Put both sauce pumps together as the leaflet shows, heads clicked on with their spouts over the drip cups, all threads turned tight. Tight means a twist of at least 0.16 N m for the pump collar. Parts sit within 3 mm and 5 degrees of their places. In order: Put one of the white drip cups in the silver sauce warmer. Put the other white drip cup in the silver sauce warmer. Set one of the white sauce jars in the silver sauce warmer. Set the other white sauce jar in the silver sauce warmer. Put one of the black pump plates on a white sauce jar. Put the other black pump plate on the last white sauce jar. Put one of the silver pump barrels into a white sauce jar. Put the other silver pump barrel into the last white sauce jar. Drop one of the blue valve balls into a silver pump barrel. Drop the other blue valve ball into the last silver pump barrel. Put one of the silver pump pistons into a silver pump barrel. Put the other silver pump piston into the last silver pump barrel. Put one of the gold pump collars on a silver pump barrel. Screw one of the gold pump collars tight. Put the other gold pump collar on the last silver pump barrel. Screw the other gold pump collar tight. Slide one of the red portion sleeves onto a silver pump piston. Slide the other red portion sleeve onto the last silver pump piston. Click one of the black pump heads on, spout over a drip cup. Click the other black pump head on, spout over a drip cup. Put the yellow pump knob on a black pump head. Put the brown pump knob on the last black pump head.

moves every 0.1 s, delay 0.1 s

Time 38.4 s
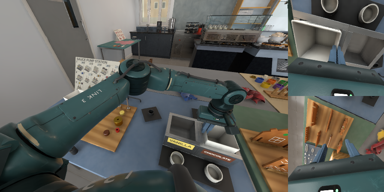C539 R655537286500600499473501596059e627513224 L568601306503600498406503535002e492533309

hold
L500500501500500500515
hold
hold
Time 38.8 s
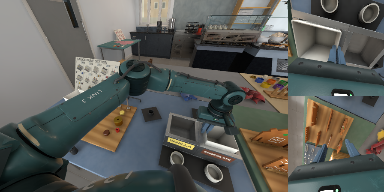C539 R655537286500600499473501596059e627513224 L568602306503600498406503535013e492533309

hold
hold
hold
L500489500
L497478501
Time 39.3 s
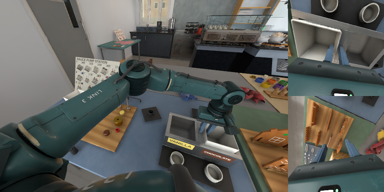C539 R655537286500600499473501596059e627513224 L568601306503600498406503535017e492533309

L482475506
L466478511500501500500e466481518
L454482517e456481521
L450486518
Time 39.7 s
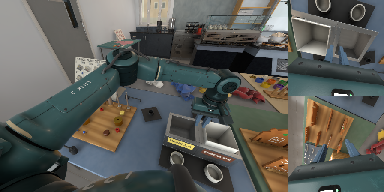C539 R655537286500600499473501596059e627513224 L558591309503600499407503535017e484527313

L448490518500501501500
L447492519500501501506
L447494519500501501500e449493509
L446496519e448496506
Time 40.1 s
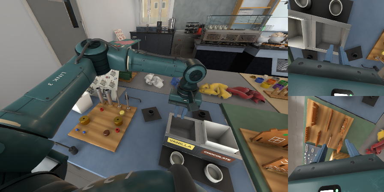C539 R655538286500600499473501596059e627513224 L536587317503600499407503536022e463523321

L447499519500501501500e448499503
L446501519e449500499
L447503519500501501500
L447503519
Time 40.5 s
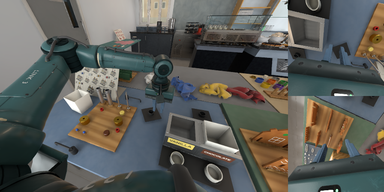C539 R655537286500600499473501596059e627513224 L510586327502600499407503538023e434522322

L447504519499501501500
L448504518
L447503518500501501500e457504484
L448503518e460504482
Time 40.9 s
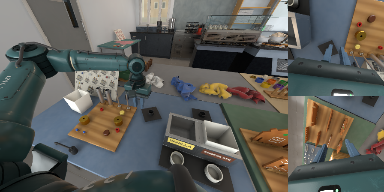C539 R655537286500600499473501596059e627513224 L488588334502600498408502539023e414525316

L447503519500501501500e461506480
L447504519
L447503519
L447503519500501501500
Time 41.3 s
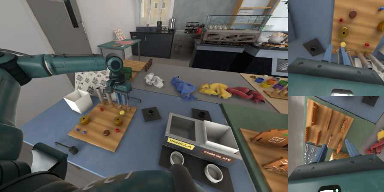C539 R655538286500600499473501596059e627513224 L465590343502600498408502540023e398529307

L447503519
L448504518
L448504518e481505481
L447503519500501501500e485504484
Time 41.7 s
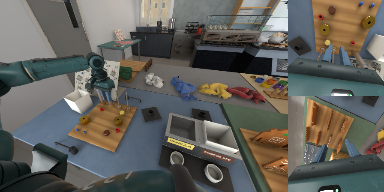C539 R655538286500600499473501596059e627513224 L445591350501600498409502541023e390532300

L448503519e488504486
L448503518e490505488
L448503519501501500500e492504490
L448503519
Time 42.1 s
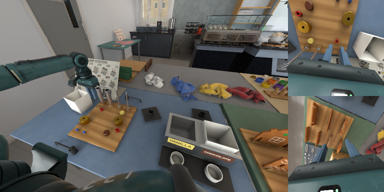C539 R655538286500600499473501596059e627513224 L420592359501600499409502542023e384535293

L448503518500501501500
L451503517
L461503514
L473502510
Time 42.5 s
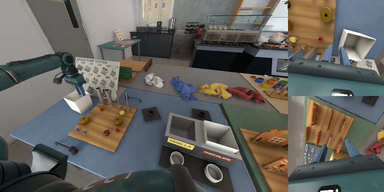C539 R655538286500600499473501596059e627513224 L401594366501600499410501543023e384536293

L487500506
hold
hold
L500500500
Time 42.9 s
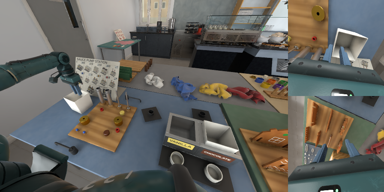C539 R655538286500600499473501596059e627513224 L396594368500600499410501543023e384536294

L500502500
L502509502501501500500
L505517503
L504522503
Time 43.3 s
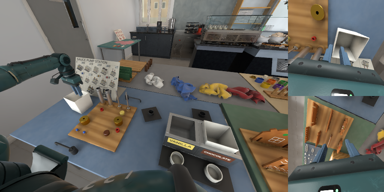C539 R655538286500600499473501596059e627513224 L396596368500600500410500544023e384536294

L502523502
L500520500
L500514500e501501500
L500507500e501497500
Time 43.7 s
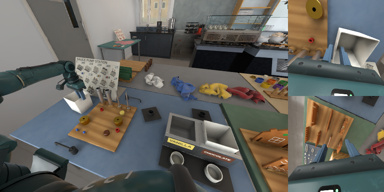C539 R655538286500600499473501596059e627513224 L397605369500600500410500544023e385538295

Le500498499
hold
L500500500500500500477
hold
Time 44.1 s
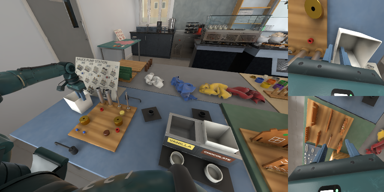C539 R655538286500600499473501596059e627513224 L397606369500600500410500544018e386538296

hold
hold
hold
hold
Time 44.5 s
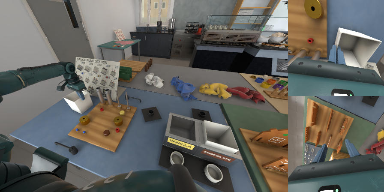C539 R655537286500600499473501596059e627513224 L397606369500600500410500544002e386538296

hold
L500489500
L500476500
L500459500
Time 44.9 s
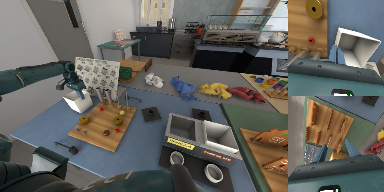C539 R655537286500600499473501596059e627513224 L397602369501600500410501544002e385537295

L500448499
L501443499
L502443499
L506445497500502500500e504482501
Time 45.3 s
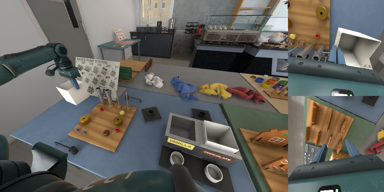C539 R655537286500600499473501596059e627513224 L398581368500600500410500544002e385534294

L514447494500504500500
L526457488500507500500
L538468483500511500500
L546482480500513500500
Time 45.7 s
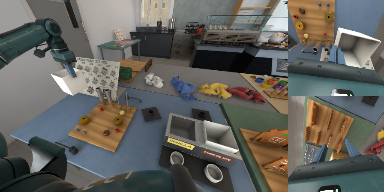C539 R655538286500600499473501596059e627513224 L406561365501600500414501551002e386527295

L550493478500514500500
L552499477500515500500
L553500476500515500500e504494503
L552500476500515500500e507493506
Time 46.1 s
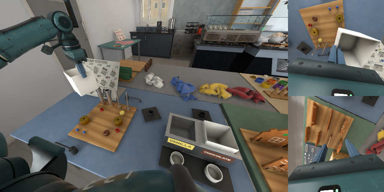C539 R655538286500600499473501596059e627513224 L427558355500600500426500568002e387526295

L553499476500515500500e510492509
L553500477500515499500e513491511
L553500477501515499500
L552500477501515500500
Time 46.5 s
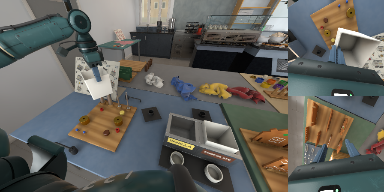C539 R655537286500600499473501596059e627513224 L449557345500600500443500582002e391522299

L553500476500515500500
L553500476500514499500e528486518
L552499476500514499500e530485517
L552499476500515500500e534487518
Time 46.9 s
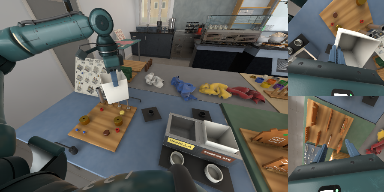C539 R655537286500600499473501596059e627513224 L471558334501600501462500593002e401518306

L553499477500515500500e538487517
L553500477500515500500e541488516
L552500477501515499500e542490514
L551503476501515499500e544492512
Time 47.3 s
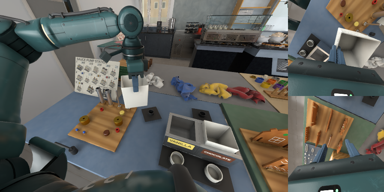C539 R655537286500600499473501596059e627513224 L494558324500600500484500599002e417512313

L551506477501515500500e547493510
L551511477500514500500e549497508
L550514478500515500500e549501506
L549518478501515499500e548504503
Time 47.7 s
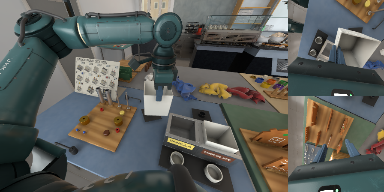C539 R655538286500600499473501596059e627513224 L516561314501600500506500600002e438510318

L547520479501515499500e548507501
L544522480501514500500e546509499
L540522482500512500500e542510497
L530519487500509500500e532509496
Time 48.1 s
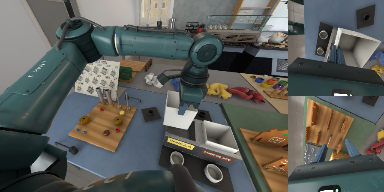C539 R655538286500600499473501596059e627513224 L535570305501600501528499596002e459512318

L520512492501507499500
L510505497
hold
hold
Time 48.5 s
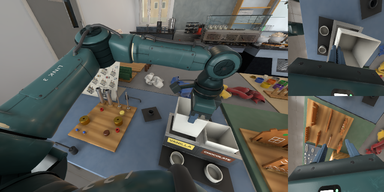C539 R655538286500600499473501596059e627513224 L543575301502600501535498593002e469515317

hold
L497503498
L496507497501500500500
L497509498
L499508500
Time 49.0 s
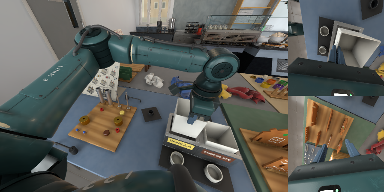C539 R655538286500600499473501596059e627513224 L542577301502600502535498594002e468516317

L500507500
L500508500
L500515500
L500523500
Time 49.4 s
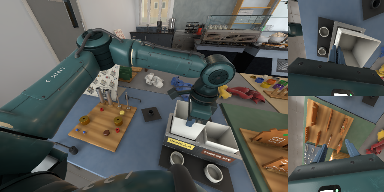C539 R655538286500600499473501596059e627513224 L542580301501600502535498594002e468518318

L500529500
L500533500e504513502
L500532500
L500527500
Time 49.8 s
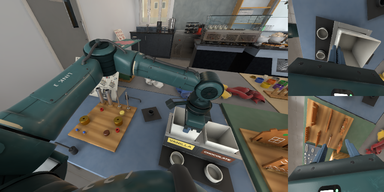C539 R655538286500600499473501596059e627513224 L542594301501600502535498594002e470525319

L500519500
L500511501
hold
L500501500
